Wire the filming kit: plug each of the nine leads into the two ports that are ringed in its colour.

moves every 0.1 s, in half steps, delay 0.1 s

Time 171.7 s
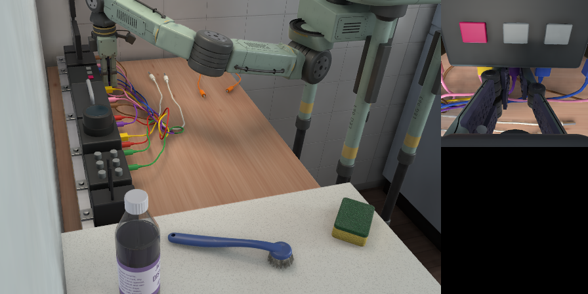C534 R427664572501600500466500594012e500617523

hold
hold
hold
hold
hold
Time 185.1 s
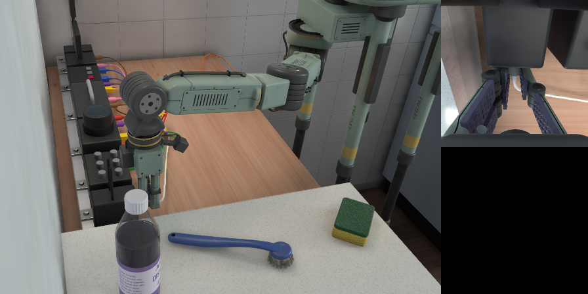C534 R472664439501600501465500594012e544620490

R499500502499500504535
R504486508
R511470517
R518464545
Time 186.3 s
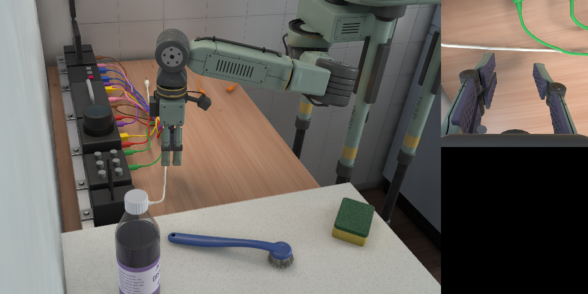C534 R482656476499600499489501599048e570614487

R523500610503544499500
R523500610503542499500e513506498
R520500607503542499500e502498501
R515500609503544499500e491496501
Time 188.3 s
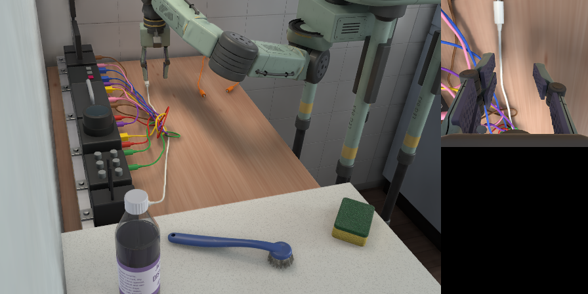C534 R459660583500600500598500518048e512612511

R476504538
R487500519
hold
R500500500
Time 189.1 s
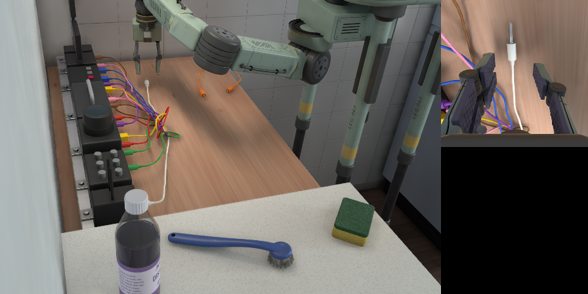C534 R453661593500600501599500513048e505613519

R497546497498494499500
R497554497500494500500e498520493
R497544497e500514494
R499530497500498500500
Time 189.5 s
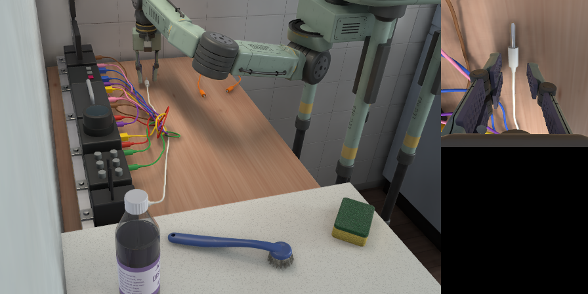C534 R453669592500600500599500517032e504616518

R502514501
hold
hold
R498500499500500500469
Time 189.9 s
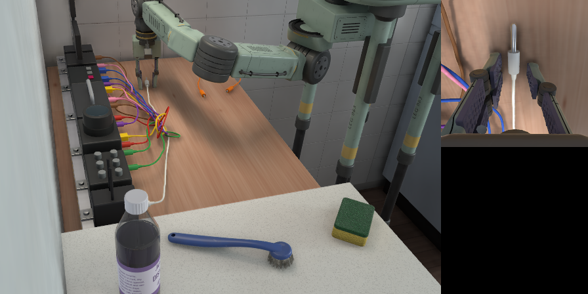C534 R453673592500600500598500518032e504618518

hold
R500500500
hold
hold
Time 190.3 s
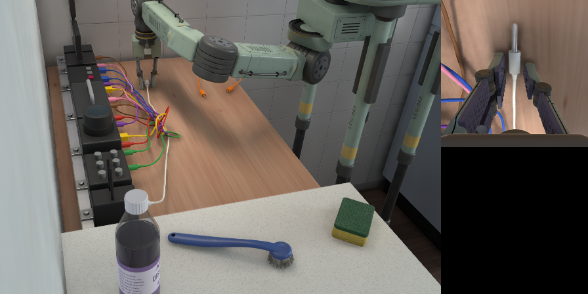C534 R453673592500600500598500518023e504618518

hold
hold
hold
hold
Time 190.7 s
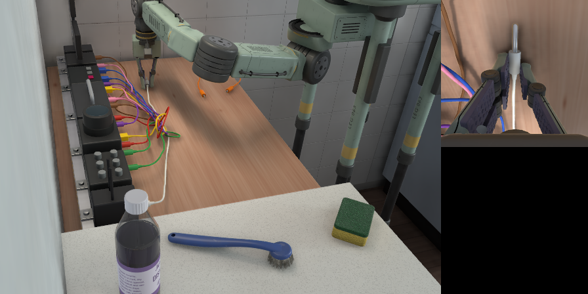C534 R453673592500600500598500518013e504618518

hold
hold
hold
R500482500
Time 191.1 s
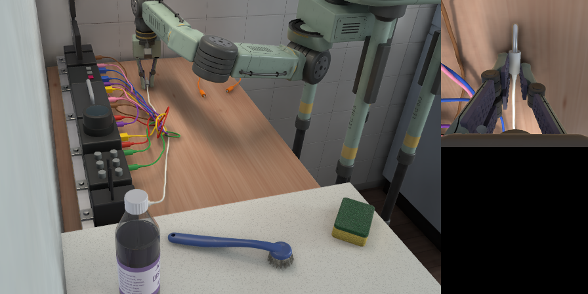C534 R453673592500600500598500518012e504618518

R503462497
R512440485500496500500e518470491
R523428470502492501500e533464480
R541440449500484500500e553468459
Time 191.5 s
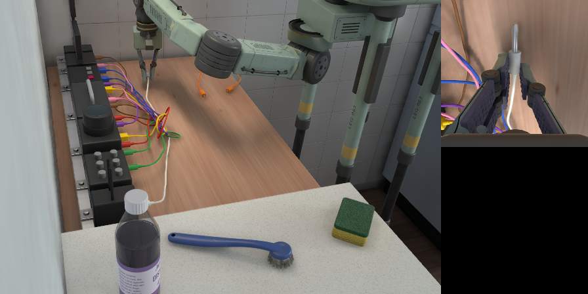C534 R454664590499600500598501520012e506614517

R556464431501476498500e566482445
R562484420501468498500e580490435
R566496415501462498500e588494436
R568500414499460497500e595494440
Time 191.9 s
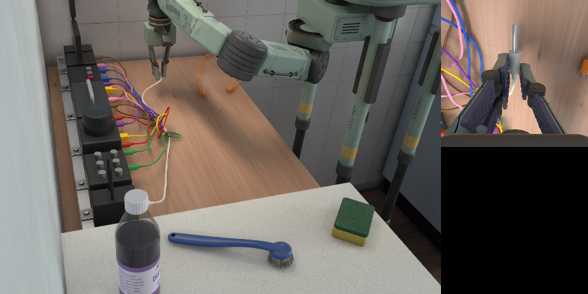C534 R466657575499600501593501538012e519610506

R568502414499458497500e600500444
R569502412501458498500e606502450
R568502414501458498500
R569502412499458497500
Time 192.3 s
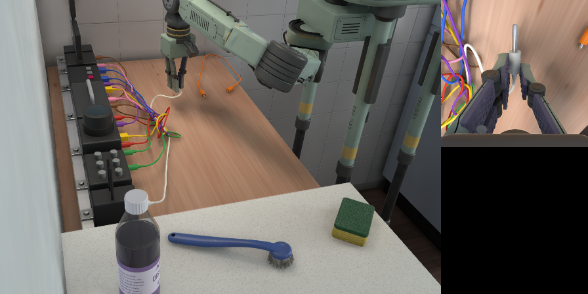C534 R478657560499600501580500560012e540609494

R567502413499458497500e614508472
R563502410501458498500e615508481
R555500405501458498500e608512487
R536500398498458499500e591512494
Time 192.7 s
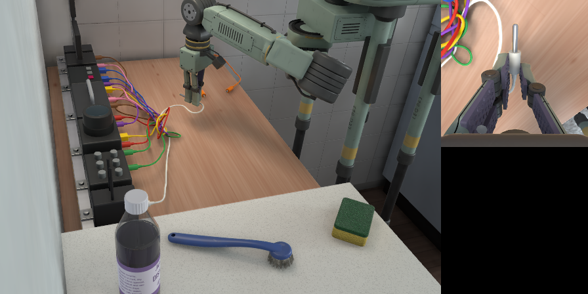C534 R494657539499600501555500584012e564611488

R514500395498458499500e566508500
R495502394499458497500e540502501
R479502391498458499500e516500502
R470500392498458499500e506498500
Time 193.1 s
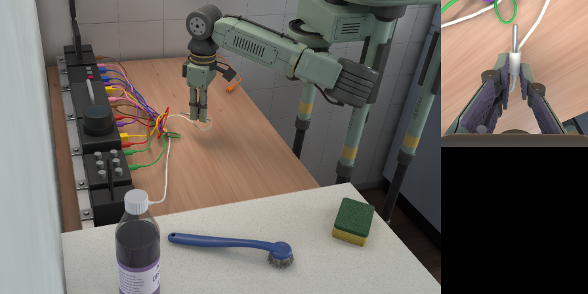C534 R496657517500600501527499596012e579614488

R467500395497458501500e496496501
R466500397497460501500e487496500
R465500394497458501500e479498499
R465500394500458500500e471500498
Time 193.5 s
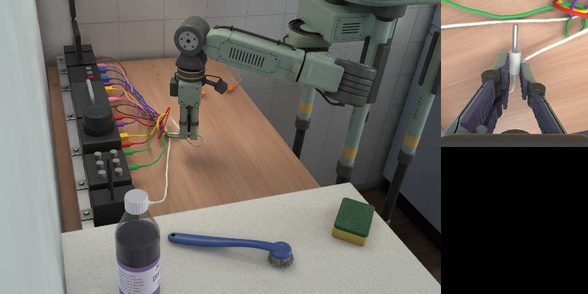C534 R491657497500600501501499600012e579613488

R466500397497462501500e466498499
R466502397497468501500e460500499
R465506394497474501500e449502499
R464516405497484501500
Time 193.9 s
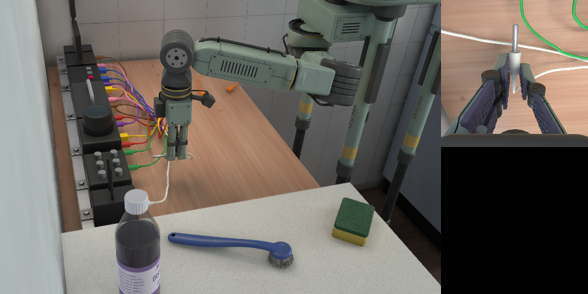C534 R483657473500600501471499596012e572613487

R465526418497492501500
R474532448
R481530474
R488518492
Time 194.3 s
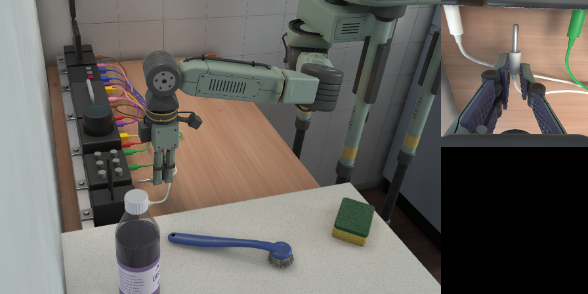C534 R477662458500600501465499594012e562617487

hold
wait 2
R500500500
R498500499
R494498500498500499500
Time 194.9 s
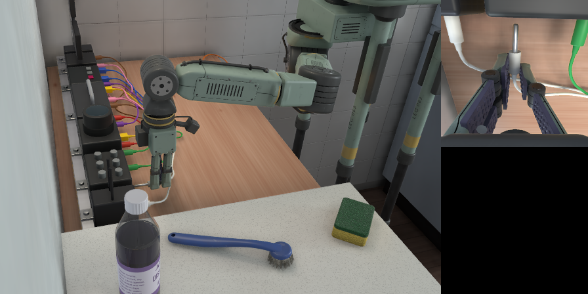C534 R476664457499600500465499594012e561618487

R490498499
R489500496
R489500494
R491500497
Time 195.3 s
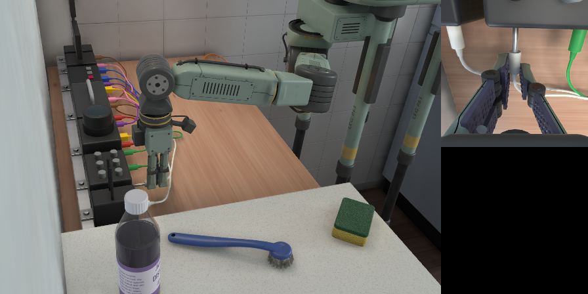C534 R474664457500600500465500594012e559618487

R491500497
R489500496
R487500495
R489498496
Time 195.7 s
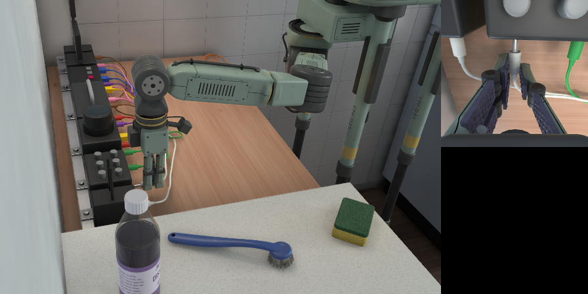C534 R473664456500600500465500594012e556618487

R489500496
R485500495
R484500497
R484500497499500504500e492492504
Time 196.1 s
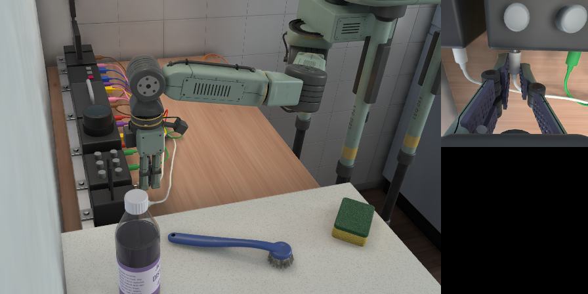C534 R471664456501600500465500594012e553619488

R484500497498502506500e497496501
R480500495497502508500e494498500
R477500494
R474498495
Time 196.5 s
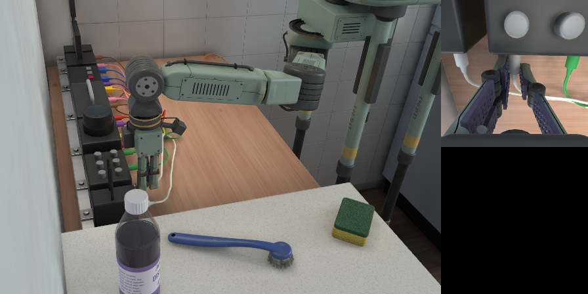C534 R470664455500600500466500594012e552618488

R476498496
R476498496
R477498494
R474498495
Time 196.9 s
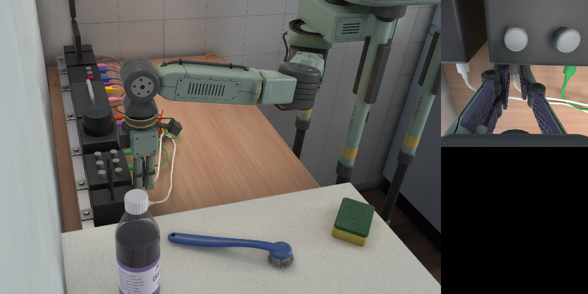C534 R468664454500600500466500594012e550618489

R470498494
R467500493
R465498492
R498504499500500500500
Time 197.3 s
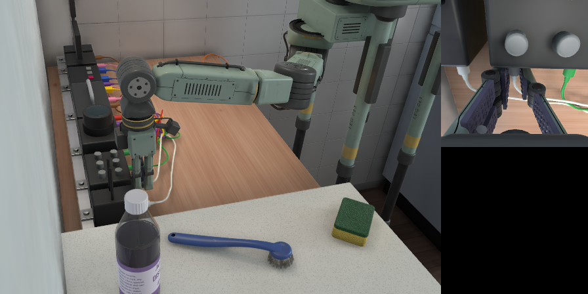C534 R467664454502600501465500594013e547619489

hold
hold
hold
hold
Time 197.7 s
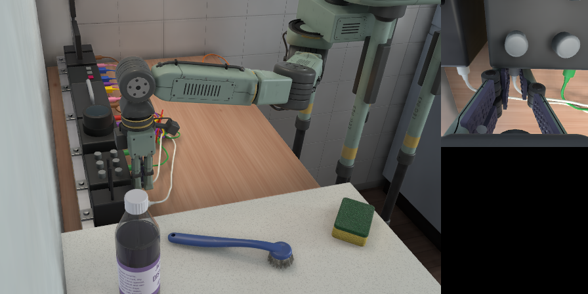C534 R467664454502600501465500594012e547619489

hold
hold
R500502500
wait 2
R500502500499500502510
R501500503499500504535
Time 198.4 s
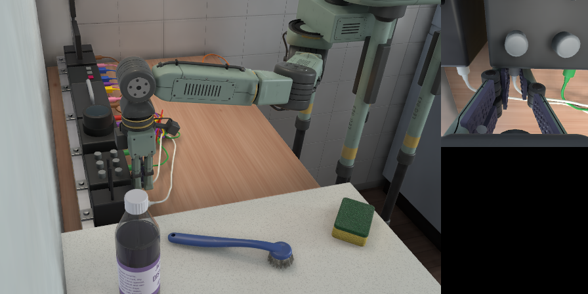C534 R467664454502600501465500594013e548619489

R506488508499500504500
R512472519
R520466547
R527472575e552476497
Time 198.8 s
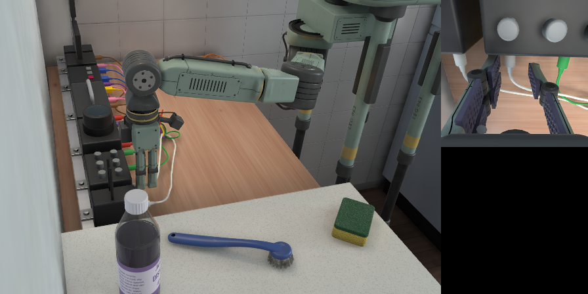C534 R469660457500600500465500594040e551618489

R529486593500496500500e556478496
R530494602500494500500e552484497
R529500604503490499500e545488499
R529500605503486499500e538490501
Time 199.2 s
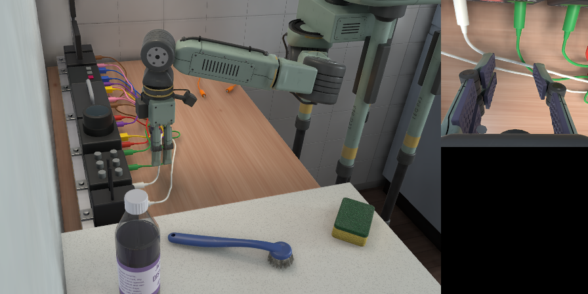C534 R475657477499600499462501593048e562613488

R529500604503484499500e533486503
R531500606503482499500e526484505
R529500604503482499500e521482505
R529500605502482501500e517482506
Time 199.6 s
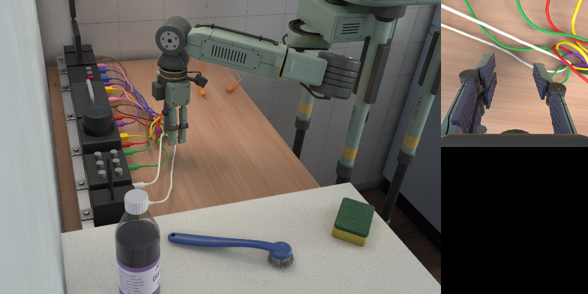C534 R481658499500600499451501587048e570610488

R529500605502482501500e512478508
R529500605503484499500e502484507
R529502604503484499500e488508498
R527500605503482499500e482508496
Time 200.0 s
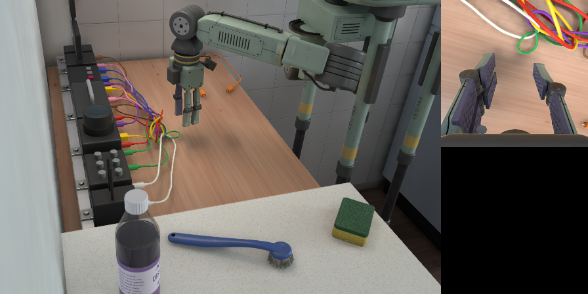C534 R487658521500600499441501581048e572606490

R527500605503482499500e478492503
R528500607503484499500e466500501
R530500608502484501500e459502503
R527500603502482501500e450502504
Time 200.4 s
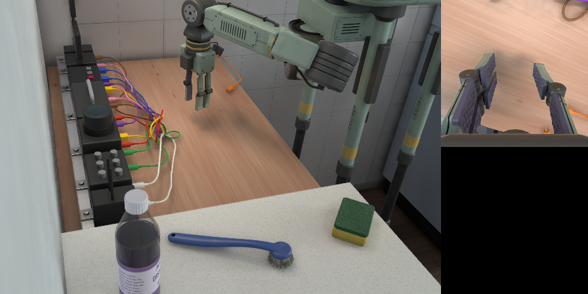C534 R494658543500600499432500573048e567606490

R527500603503482499500e438500508
R529500604503484499500e428502511
R527500603503484499500e421496519
R528500607503482499500e410496528
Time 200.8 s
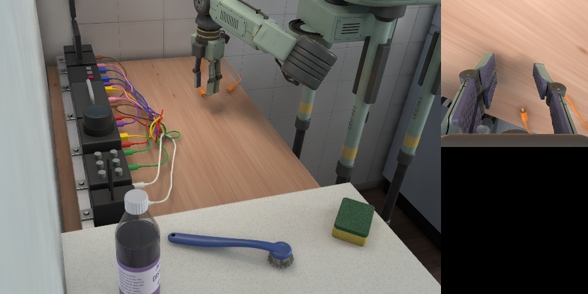C534 R500658564499600499423500564048e555605492

R528500607503482499500e403496536
R529500604502486501500e397500545
R527500603502488501500e388506552
R525500591503492499500e401504559
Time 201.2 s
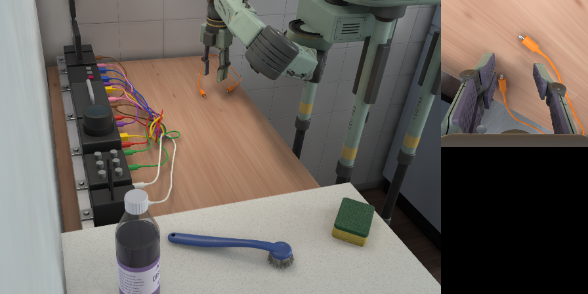C534 R506658586499600499416500554048e535604499

R520500571e433492551
R513500547e464486536
R505500523e485492518
R502500507500500500500e496498505
